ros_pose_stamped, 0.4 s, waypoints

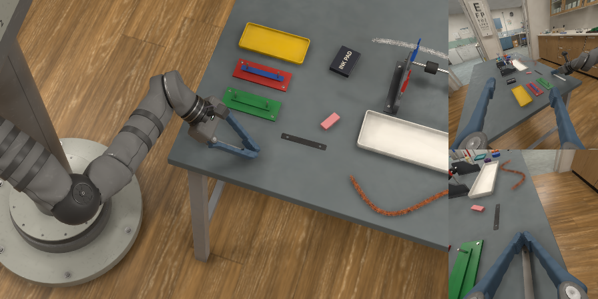R 638 -52 818, 79 -10 -60, -13 -99 0, 0. L 411 348 1051, 83 -50 -24, -55 -76 -33, 124. Camera 732 -810 2265, -10 46 -88, 98 22 1
right_pose: {position: {x: 0.6380, y: -0.0516, z: 0.8179}, orientation: {x: 0.894, y: -0.058, z: 0.444, w: 0.028}}
right_gripper: {position: 0.0000}
left_pose: {position: {x: 0.4114, y: 0.3481, z: 1.0510}, orientation: {x: 0.710, y: -0.338, z: 0.615, w: 0.060}}
left_gripper: {position: 0.1240}

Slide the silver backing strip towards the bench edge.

right_pose: {position: {x: 0.6256, y: -0.0500, z: 0.8160}, orientation: {x: 0.898, y: -0.058, z: 0.435, w: 0.028}}
right_gripper: {position: 0.0004}
left_pose: {position: {x: 0.4119, y: 0.3481, z: 1.0508}, orientation: {x: 0.710, y: -0.338, z: 0.614, w: 0.060}}
